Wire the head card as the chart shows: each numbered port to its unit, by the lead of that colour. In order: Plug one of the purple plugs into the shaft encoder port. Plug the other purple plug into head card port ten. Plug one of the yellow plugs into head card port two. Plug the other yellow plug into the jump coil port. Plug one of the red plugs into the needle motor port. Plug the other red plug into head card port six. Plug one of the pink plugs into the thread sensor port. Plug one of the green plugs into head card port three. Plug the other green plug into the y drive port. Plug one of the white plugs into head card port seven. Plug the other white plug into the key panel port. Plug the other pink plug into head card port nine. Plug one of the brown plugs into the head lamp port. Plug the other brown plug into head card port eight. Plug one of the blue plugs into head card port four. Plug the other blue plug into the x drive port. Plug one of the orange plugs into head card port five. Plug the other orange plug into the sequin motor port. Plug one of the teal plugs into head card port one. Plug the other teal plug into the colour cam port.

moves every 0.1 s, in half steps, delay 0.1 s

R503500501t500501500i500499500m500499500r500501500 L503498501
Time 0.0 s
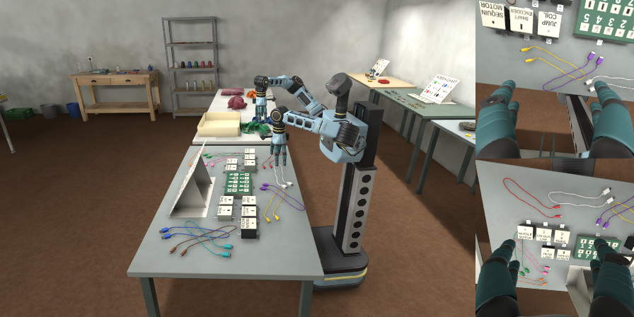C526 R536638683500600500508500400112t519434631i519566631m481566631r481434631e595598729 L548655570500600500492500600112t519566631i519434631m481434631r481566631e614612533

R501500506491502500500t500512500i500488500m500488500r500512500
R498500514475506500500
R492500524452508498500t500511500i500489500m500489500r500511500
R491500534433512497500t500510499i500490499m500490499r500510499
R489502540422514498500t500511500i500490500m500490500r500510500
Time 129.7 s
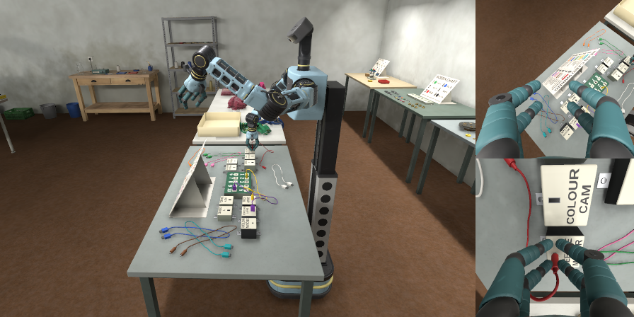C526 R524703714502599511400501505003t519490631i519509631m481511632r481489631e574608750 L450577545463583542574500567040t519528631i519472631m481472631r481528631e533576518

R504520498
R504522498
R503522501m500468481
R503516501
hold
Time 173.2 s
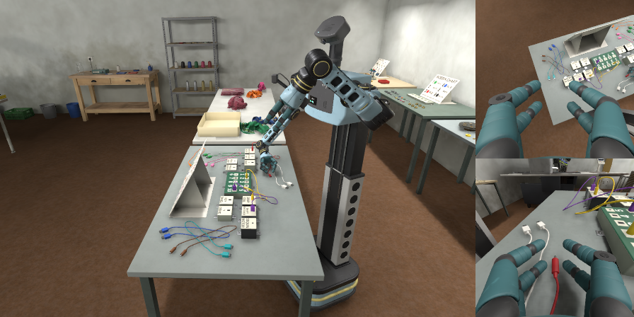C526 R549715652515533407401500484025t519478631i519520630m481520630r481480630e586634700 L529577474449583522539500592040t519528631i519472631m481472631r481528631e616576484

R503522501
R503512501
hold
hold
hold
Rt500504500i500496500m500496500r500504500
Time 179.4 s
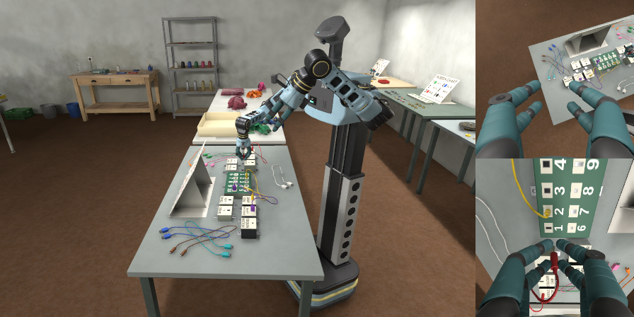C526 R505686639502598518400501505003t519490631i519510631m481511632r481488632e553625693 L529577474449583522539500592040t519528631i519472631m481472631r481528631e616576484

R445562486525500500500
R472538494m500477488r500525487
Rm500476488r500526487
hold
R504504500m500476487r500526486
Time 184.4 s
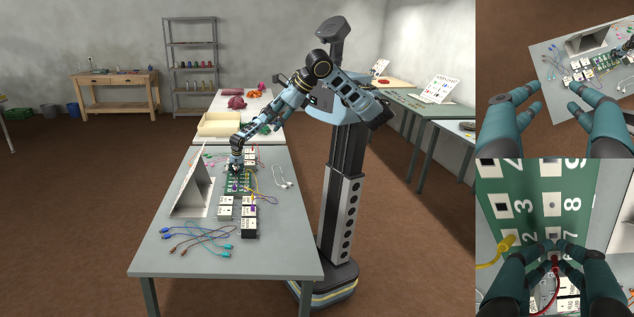C526 R495710636494599512400493507003t519490631i519510631m481511631r481489631e551631679 L530577474449583522539500592040t519528631i519472631m481472631r481528631e616576484

hold
R501504502
R501498502
R500496500
R500494500
Rr500536476
R502496499
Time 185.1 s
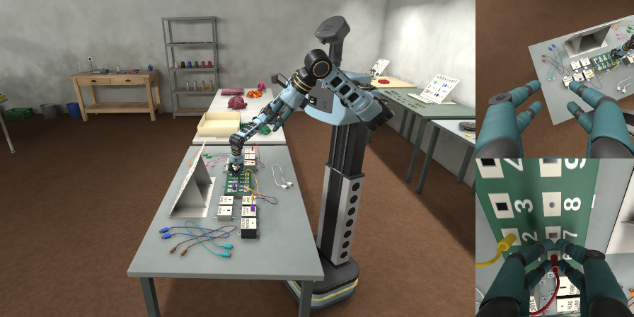C526 R495709636495599512400494507003t519490631i519510631m481511631r481489631e551631680 L529577474449583522539500592040t519528631i519472631m481472631r481528631e616576484

R502500499
R502504499t500494500i500506500m500469478r500531478
R502506499t500485500i500515500m500479483r500521483
Rm500482485r500518485
Rt500490500m500484487r500516487
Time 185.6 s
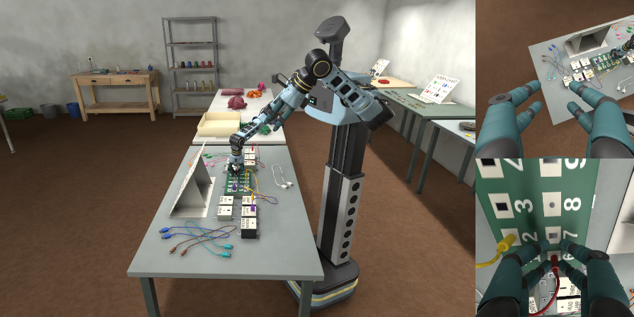C526 R495710636495599511400494507020t519482631i519517631m481512630r481489630e551631680 L530577474449583522539500592040t519528631i519472631m481472631r481528631e616576484

Rm500486490r500513490
Rm500489492r500512492
Rm500491494r500510494
Rm500493496r500508496
Rm500495498r500505498
Rm500497499r500503499
Rm500499500r500501500
Rm500501501r500498501
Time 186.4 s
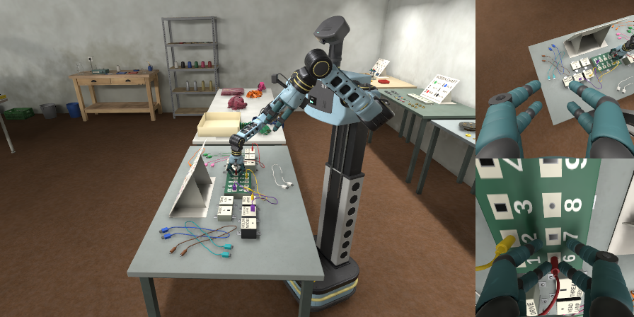C526 R495710635495599511400494507034t519475631i519525631m481513627r481488627e551631680 L529577474449583522539500592040t519528631i519472631m481472631r481528631e616576484

R501498502m500504502r500496502
Rm500506502r500494502
Rm500508503r500491503
Rm500509503r500491503
hold
R502498504r500496501
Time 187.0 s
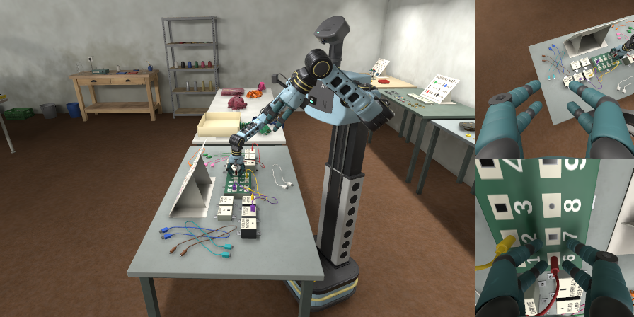C526 R495710635495599511400494507034t519475631i519525631m481521630r481479630e551631680 L529577474449583522539500592040t519528631i519472631m481472631r481528631e616576484

hold
hold
Rm500501500
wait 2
R501470502499500494500
R499436503496500488500e481480515
R497390508489500488500
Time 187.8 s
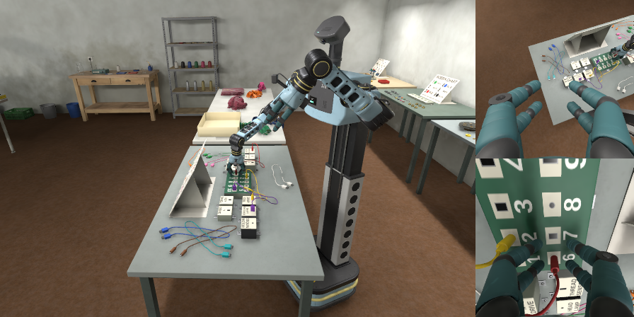C526 R495709636495599511400494507034t519475631i519525631m481525631r481475631e551631680 L529577474449583522539500592040t519528631i519472631m481472631r481528631e616576484

R499364523483504493500
R496364561478514498500
R494386600478528500500
R486424629479550502500
R483456640481566503500
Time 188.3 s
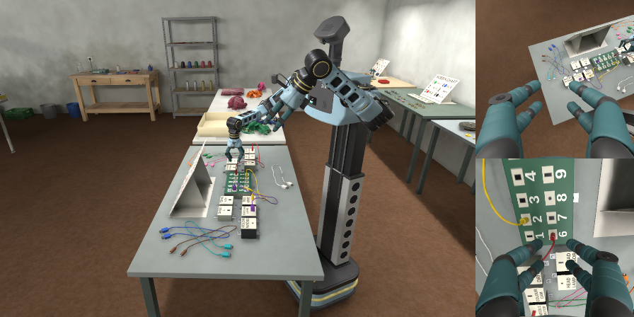C526 R494686643499600500401499514034t519475631i519525631m481525631r481475631e551623694 L529577474449583522539500592040t519528631i519472631m481472631r481528631e616576484

R482480634483580507500
R479490624484584508500
R463494610485586510500
R442494596488582511500
R423496565492566511500
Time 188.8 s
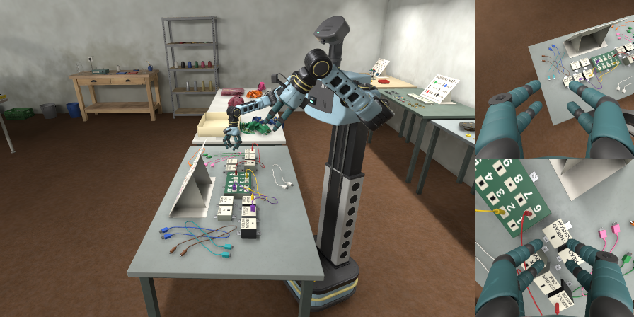C526 R489680669492599489421500562034t519475631i519525631m481525631r481475631e561615711 L529577474449583522539500592040t519528631i519472631m481472631r481528631e616576484

R418498534496546509500
R439498509498524505500
R466498500
hold
hold
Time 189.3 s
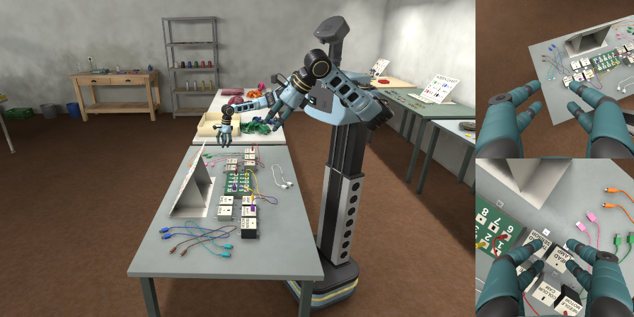C526 R475680677484598488445501584034t519475631i519525631m481525631r481475631e557617706 L529577474449583522539500592040t519528631i519472631m481472631r481528631e616576484

hold
hold
hold
hold
hold
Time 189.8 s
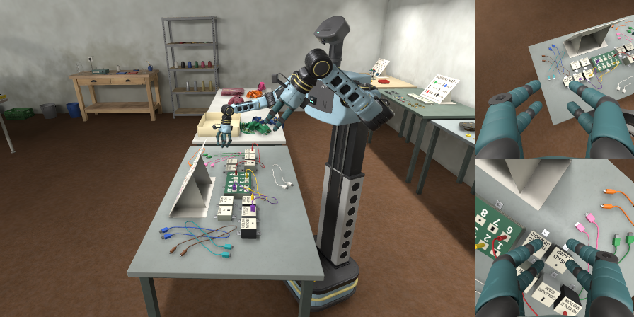C526 R475679677483598489445500584034t519475631i519525631m481525631r481475631e557617706 L529577474449583522539500592040t519528631i519472631m481472631r481528631e616576484

R502498499
hold
hold
hold
hold
